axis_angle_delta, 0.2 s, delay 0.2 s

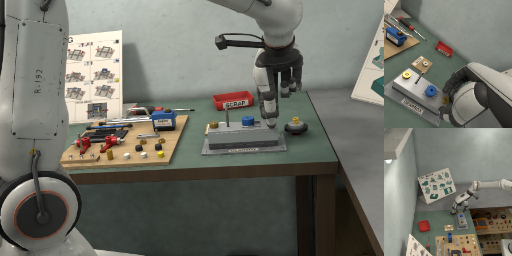R 553 -280 76, 2 0 -100, 98 19 2, 38, tips 21 37 176, 33 96 178, 9 96 177, -14 57 94, -30 56 85. Base. Camera -377 -433 400, 88 33 -34, 31 -94 -11

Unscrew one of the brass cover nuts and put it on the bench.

position: 0.0 0.0 0.0; gripper: 2.7; thumb: 0.0 0.5 0.0; index: 0.0 -0.7 0.0; middle: 0.0 -0.7 0.0; ring: 0.0 0.0 0.0; little: 0.1 0.0 -0.1
base: 0.0 0.0 0.0
